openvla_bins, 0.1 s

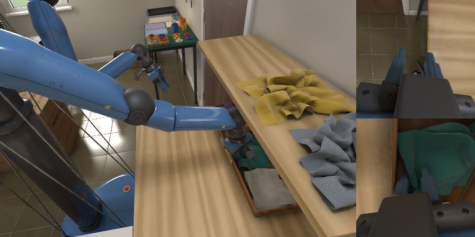R 247 147 783, 29 65 70, 84 -53 15, 22. L -61 -160 1009, 54 65 54, -3 65 -76, 36. Base. Camera 668, -8 -76 -65

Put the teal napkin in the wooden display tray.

128 127 127 128 128 128 59 128 128 128 128 128 128 97 128 128 128
